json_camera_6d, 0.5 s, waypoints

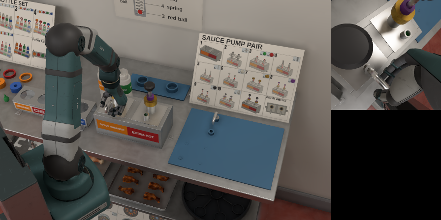R -218 -8 1690, -57 50 65, 79 56 25, 22, tips 15 28 124, 21 66 125, 4 65 125. Base. Camera 1350, -3 -70 -71
{"arm": {"position": [-0.218, -0.008, 1.690], "rotation": [0.237, -0.656, 0.717, 0.787, 0.562, 0.254], "gripper": 0.022, "thumb": [0.015, 0.028, 0.124], "index": [0.021, 0.066, 0.125], "middle": [0.004, 0.065, 0.125]}, "base": [0.000, 0.000, 0.000]}

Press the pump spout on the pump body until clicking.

{"arm": {"position": [-0.194, -0.034, 1.688], "rotation": [0.283, -0.649, 0.706, 0.776, 0.588, 0.229], "gripper": 0.022, "thumb": [0.015, 0.028, 0.124], "index": [0.021, 0.065, 0.125], "middle": [0.004, 0.065, 0.125]}, "base": [0.000, 0.000, 0.000]}
